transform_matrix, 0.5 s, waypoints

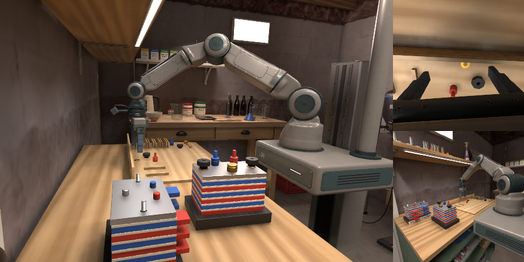R 632 -265 936, 0 0 -100, 15 -99 0, 110. Base. Camera 679 757 1180, -28 -95 -17, -96 27 4
matrix: 0.988 0.155 0.002 0.632 0.155 -0.988 0.003 -0.265 0.002 -0.002 -1.000 0.936; gripper: 0.110
base: 0.000 0.000 0.000

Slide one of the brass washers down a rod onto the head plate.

matrix: 0.993 0.120 0.002 0.638 0.120 -0.993 0.003 -0.284 0.002 -0.002 -1.000 0.923
